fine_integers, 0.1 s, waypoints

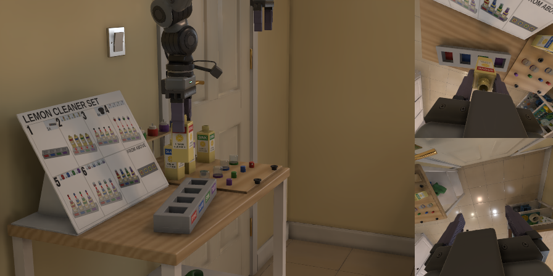R 348 -394 410, 0 0 -100, 0 -100 0, 94. L 240 469 209, 0 0 -100, 16 -99 0, 44. Base. Camera -477 1834 505, 42 -88 -21, -90 -43 -1
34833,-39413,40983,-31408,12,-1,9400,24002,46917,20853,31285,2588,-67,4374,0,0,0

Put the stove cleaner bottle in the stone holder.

34843,-39384,40915,-31419,11,1,9400,22090,51654,20053,31296,2249,0,3300,19,-31,0
